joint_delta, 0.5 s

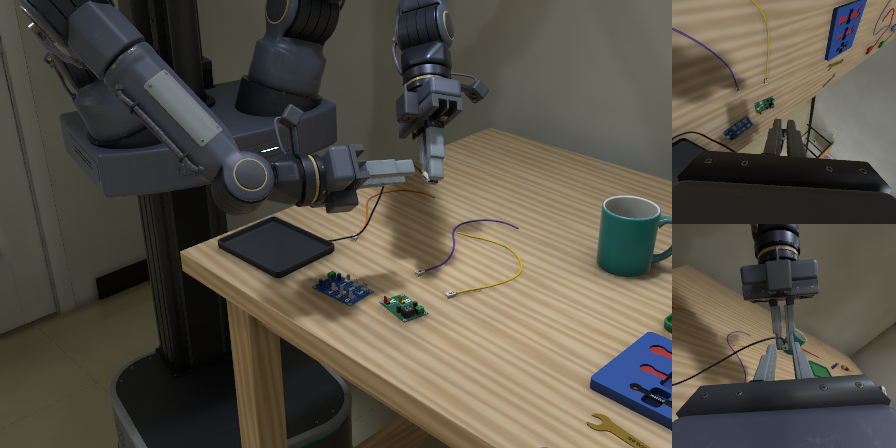R joints 7 63 14 82 71 54 -2, 574 64 168, 14 98 -12, 75 -3 66, 22. L joints 6 36 12 106 117 -2 137, 585 112 159, 60 -37 -71, 75 -3 66, 7. Torso joints 531. Camera 1406 -527 602, -77 45 -45, 52 86 -3

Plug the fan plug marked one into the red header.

R486514506489508485500494 L500500500500500500500493
